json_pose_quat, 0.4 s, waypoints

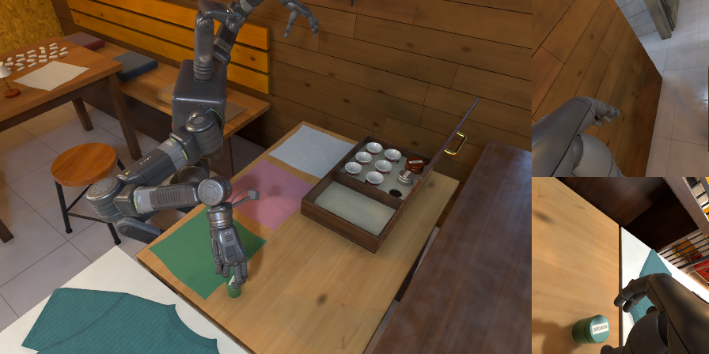R 132 -613 96, -16 -7 -98, 42 -91 0, 52, tips 15 14 125, 24 81 126, 6 81 125, -10 40 66, -21 40 59. L 417 319 352, 0 0 -100, -100 0 0, 96, tips 15 12 123, 21 -106 124, 4 -106 125, -13 -107 122, -28 -104 102. Base. Camera 210 -1150 899, 2 75 -67, 100 -5 -2
{"right": {"position": [0.132, -0.613, 0.096], "rotation": [0.019, 0.973, 0.212, -0.088], "gripper": 0.052, "thumb": [0.015, 0.014, 0.125], "index": [0.024, 0.081, 0.126], "middle": [0.006, 0.081, 0.125], "ring": [-0.010, 0.040, 0.066], "little": [-0.021, 0.040, 0.059]}, "left": {"position": [0.417, 0.319, 0.352], "rotation": [0.000, 0.708, -0.707, 0.001], "gripper": 0.096, "thumb": [0.015, 0.012, 0.123], "index": [0.021, -0.106, 0.124], "middle": [0.004, -0.106, 0.125], "ring": [-0.013, -0.107, 0.122], "little": [-0.028, -0.104, 0.102]}, "base": [0.000, 0.000, 0.000]}

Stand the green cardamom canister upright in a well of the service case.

{"right": {"position": [0.132, -0.613, 0.049], "rotation": [0.017, 0.973, 0.212, -0.087], "gripper": 0.054, "thumb": [0.015, 0.013, 0.125], "index": [0.024, 0.082, 0.125], "middle": [0.007, 0.081, 0.125], "ring": [-0.011, 0.040, 0.066], "little": [-0.021, 0.039, 0.059]}, "left": {"rotation": [0.001, 0.708, -0.707, 0.001]}}
